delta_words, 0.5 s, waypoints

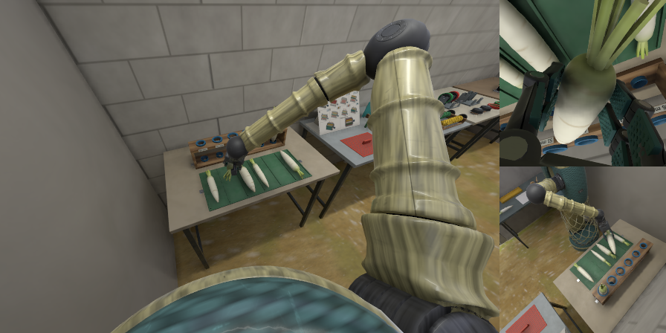R -83 576 624, -17 83 53, -92 -32 21, 52. Camera 1516, 0 69 72, 100 0 0

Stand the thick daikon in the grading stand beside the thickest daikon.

R right 46 up 74 away 96 tipaway 2 cw 36 tipleft 26 close 11
